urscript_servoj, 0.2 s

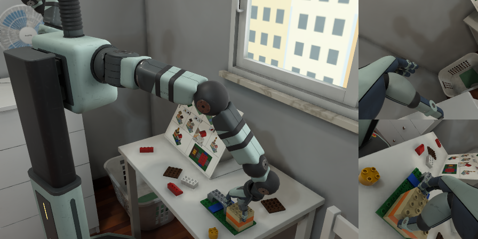R joints 81 81 20 63 -10 -59 -145, 220 -544 59, 0 1 -100, 27 96 1, 58, tips 13 2 104, 20 73 105, 6 73 104, -8 36 47. L joints 156 -2 -95 132 -74 -26 -45, 275 430 465, 0 0 -100, -100 0 0, 81, tips 13 10 103, 18 -89 104, 3 -90 105, -11 -90 102. Torso joints 800. Base. Camera -512 -960 792, 67 60 -43, 67 -75 -1
servoj([1.4215, 1.4178, 0.3518, 1.1062, -0.1700, -1.0276, -2.5356]) # right
rq_move(73) # right
set_thumb([0.013, 0.002, 0.104]) # right
set_index([0.020, 0.073, 0.105]) # right
set_middle([0.006, 0.073, 0.104]) # right
set_ring([-0.008, 0.036, 0.047]) # right
servoj([2.7296, -0.0336, -1.6668, 2.3071, -1.2844, -0.4466, -0.7924]) # left
rq_move(0) # left
set_thumb([0.013, 0.010, 0.103]) # left
set_index([0.018, -0.089, 0.104]) # left
set_middle([0.003, -0.090, 0.105]) # left
set_ring([-0.011, -0.090, 0.102]) # left
set_torso([0.800])
set_base([0.000, 0.000, 0.0000])

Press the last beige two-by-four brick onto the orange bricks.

servoj([1.5745, 1.4314, 0.2291, 1.1465, -0.1074, -1.0109, -2.5796]) # right
rq_move(113) # right
set_thumb([0.013, 0.001, 0.104]) # right
set_index([0.020, 0.073, 0.106]) # right
set_middle([0.006, 0.073, 0.105]) # right
set_ring([-0.008, 0.035, 0.048]) # right
servoj([2.7312, -0.0367, -1.6673, 2.3054, -1.2852, -0.4492, -0.7885]) # left
